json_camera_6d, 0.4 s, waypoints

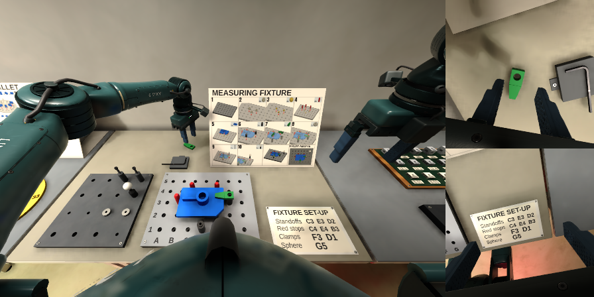R 306 16 322, 0 72 70, 100 0 0, 110. L -143 -51 639, 1 73 69, -49 60 -63, 42. Base. Head 0 44. Camera 478, 0 -72 -69
{"right": {"position": [0.306, 0.016, 0.322], "rotation": [-0.001, -0.697, 0.717, 1.000, -0.003, -0.002], "gripper": 0.110}, "left": {"position": [-0.143, -0.051, 0.639], "rotation": [0.871, 0.333, -0.362, -0.492, 0.603, -0.629], "gripper": 0.042}, "base": [0.000, 0.000, 0.000], "head": [0.000, 0.767]}

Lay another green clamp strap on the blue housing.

{"right": {"position": [0.306, 0.016, 0.322], "rotation": [-0.001, -0.697, 0.717, 1.000, -0.003, -0.002], "gripper": 0.110}, "left": {"position": [-0.144, -0.012, 0.681], "rotation": [0.877, 0.327, -0.352, -0.480, 0.611, -0.630], "gripper": 0.042}, "base": [0.000, 0.000, 0.000], "head": [0.000, 0.767]}
